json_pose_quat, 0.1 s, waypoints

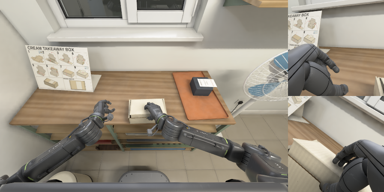R 434 -20 863, 31 31 -90, 89 24 39, 42, tips 12 15 105, 18 68 105, 3 72 105, -10 70 102, -23 67 91. L 447 170 912, 53 -41 -74, -79 -56 -26, 15, tips 13 -20 105, 13 -59 105, 6 -36 62, -8 -34 55, -18 -32 50. Base. Head 0 52. Camera 128 0 1403, 62 0 -78, 0 -100 0
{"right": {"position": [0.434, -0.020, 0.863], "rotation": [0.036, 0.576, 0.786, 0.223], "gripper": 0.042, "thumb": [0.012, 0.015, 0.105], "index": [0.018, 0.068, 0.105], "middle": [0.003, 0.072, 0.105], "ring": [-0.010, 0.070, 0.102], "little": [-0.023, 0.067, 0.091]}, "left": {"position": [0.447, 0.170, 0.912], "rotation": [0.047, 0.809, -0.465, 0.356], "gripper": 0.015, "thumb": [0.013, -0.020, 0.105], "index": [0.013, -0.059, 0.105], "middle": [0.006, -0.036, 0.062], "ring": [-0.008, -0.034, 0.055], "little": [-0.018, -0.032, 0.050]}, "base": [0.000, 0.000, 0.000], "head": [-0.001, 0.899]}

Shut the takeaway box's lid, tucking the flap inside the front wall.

{"right": {"position": [0.424, -0.019, 0.845], "rotation": [-0.014, 0.598, 0.792, 0.124], "gripper": 0.045, "thumb": [0.013, 0.010, 0.105], "middle": [0.003, 0.068, 0.105], "ring": [-0.010, 0.069, 0.102], "little": [-0.023, 0.071, 0.091]}, "left": {"position": [0.446, 0.169, 0.912], "gripper": 0.016, "middle": [0.006, -0.037, 0.063], "little": [-0.018, -0.032, 0.049]}, "base": [0.000, -0.001, 0.000], "head": [-0.012, 0.888]}
